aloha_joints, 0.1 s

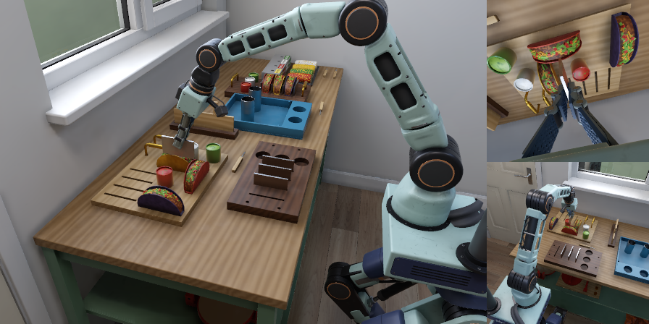R joints 4 30 0 84 1 43 -2, 680 -41 156, 38 -2 -92, 4 100 0, 4. Torso joints 221. Base. Camera 256 840 707, 22 -81 -54, -96 -27 2
[0.072, 0.528, 0.007, 1.472, 0.009, 0.748, -0.037, 0.03, 0.221, 0.000, 0.000, 0.000]

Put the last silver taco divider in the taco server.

[0.079, 0.397, 0.012, 1.671, 0.014, 0.691, -0.050, 0.00, 0.221, 0.000, 0.000, 0.000]
